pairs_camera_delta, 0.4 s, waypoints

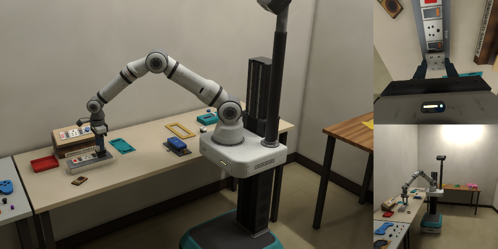R -435 109 1817, 0 91 41, -54 -35 77, 45. Base. Camera 1697, -1 -91 -41

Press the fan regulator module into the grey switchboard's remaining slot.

position x=+1 y=+11 z=+6 grip=-10 | base forward=+0 left=+0 turn_left=+0.0
